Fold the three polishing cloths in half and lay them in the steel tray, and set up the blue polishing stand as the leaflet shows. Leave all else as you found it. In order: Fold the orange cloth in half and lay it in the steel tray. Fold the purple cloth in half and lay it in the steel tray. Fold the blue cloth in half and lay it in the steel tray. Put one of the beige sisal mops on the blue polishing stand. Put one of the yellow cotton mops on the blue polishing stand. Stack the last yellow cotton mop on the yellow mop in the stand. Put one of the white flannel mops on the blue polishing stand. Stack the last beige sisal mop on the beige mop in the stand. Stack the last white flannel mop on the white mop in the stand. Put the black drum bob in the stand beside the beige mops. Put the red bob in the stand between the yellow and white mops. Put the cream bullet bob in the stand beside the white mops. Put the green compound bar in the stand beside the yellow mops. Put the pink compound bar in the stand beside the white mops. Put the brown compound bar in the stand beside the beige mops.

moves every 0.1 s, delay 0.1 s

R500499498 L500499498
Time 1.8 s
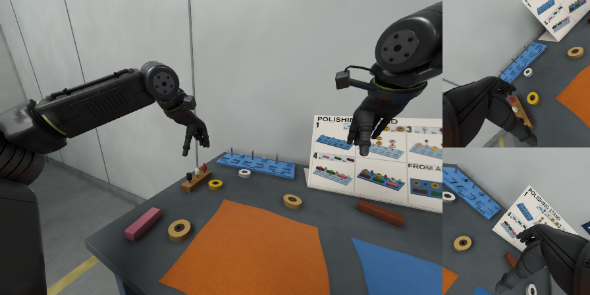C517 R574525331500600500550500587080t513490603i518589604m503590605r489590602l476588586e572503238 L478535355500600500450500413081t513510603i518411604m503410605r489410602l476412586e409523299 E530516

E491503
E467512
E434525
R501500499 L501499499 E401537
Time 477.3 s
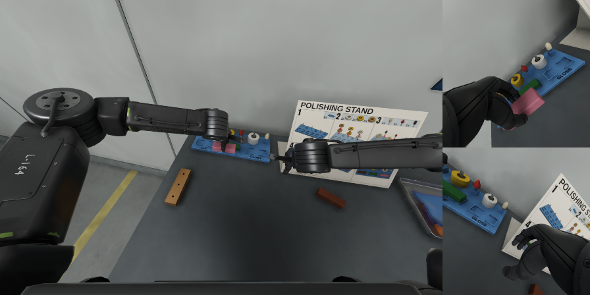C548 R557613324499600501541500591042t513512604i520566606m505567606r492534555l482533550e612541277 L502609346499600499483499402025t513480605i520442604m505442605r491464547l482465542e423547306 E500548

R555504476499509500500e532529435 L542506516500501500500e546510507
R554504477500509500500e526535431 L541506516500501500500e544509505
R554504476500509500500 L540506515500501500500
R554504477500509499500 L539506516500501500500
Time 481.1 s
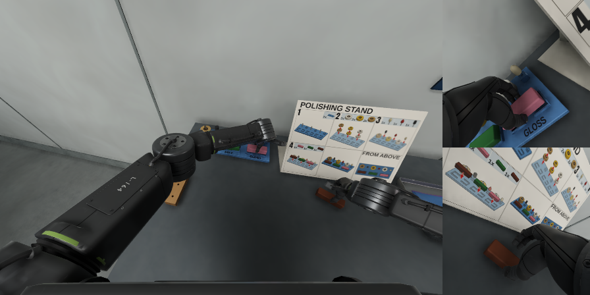C548 R600631307500600500561500580042t513512604i520566606m505567606r492534555l482533550e627558230 L538629362496600497480496402025t513480605i520442604m505442605r491464547l482465542e469572303 E500548

R499511499 L499499499501500501500
R499509499
R499506499500501500500 Li498509498m500509496
L498499498
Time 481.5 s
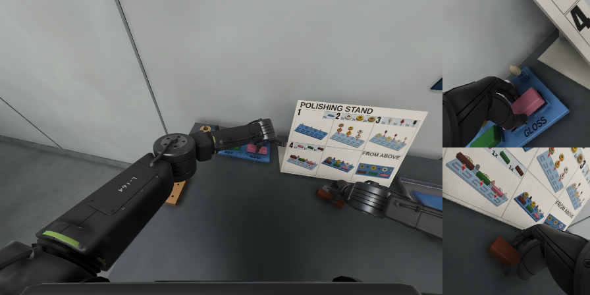C548 R600635307500600500561500580042t513512604i520566606m505567606r492534555l482533550e627558233 L538630362495600498480497402025t513480605i520442604m505442605r491464547l482465542e469572303 E500548

L498499498500501500500
hold
L499499499
hold
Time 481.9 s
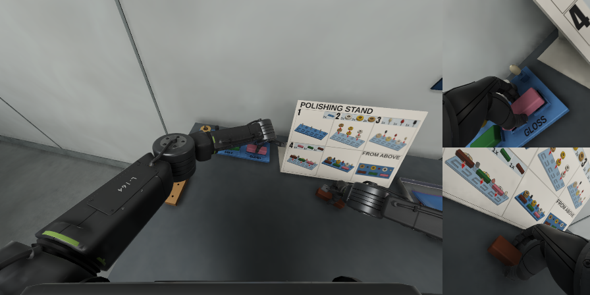C548 R600636307500600500561500579042t513512604i520566606m505567606r492534555l482533550e627559234 L538630362495600498479497402025t513480605i519442605m506442604r491464547l482465542e469572303 E500548

hold
Rt500503500i500497500m501497500 L499499499500500498500
Rt500509500i500491500m501491500 L499499499499500497500
Rt500512500i500487500m500487500 L499500499499500497500
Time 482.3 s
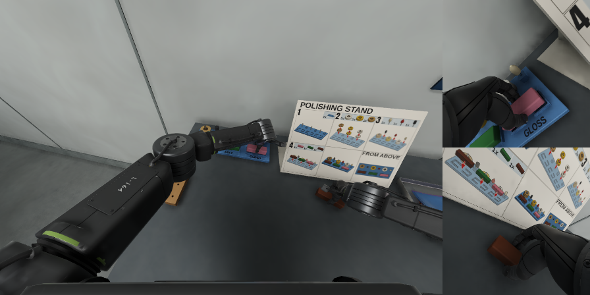C548 R600636307500600500561500579039t513513604i520565606m505566606r492534555l482533550e626559234 L538630362496600498479497402025t513480605i519442605m506442604r491464547l482465542e469573303 E500548

Rt500511500i500494500m500489500
Rt500498500m500496499 L499501498
Rt501507498i499495498m500496497 L499502498
Rt501515496i498491498m499493497r500500498l500500498 L499503499
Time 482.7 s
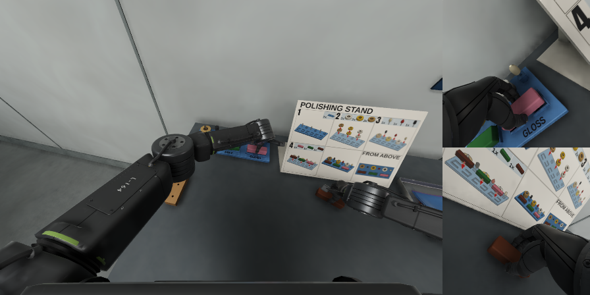C548 R600636307500600500561500579027t513518605i520558606m506558606r492534555l482533550e627558234 L538630362498600497479496402025t513480605i519442605m506442604r491464547l482465542e468573303 E500548

Rt502522493i498490497m499492496l501500498 L498503499
Rt502521494r500500497 L498502499
R499499499i499489497m500490497l501500498 L498502499
Rm500490497r500500498
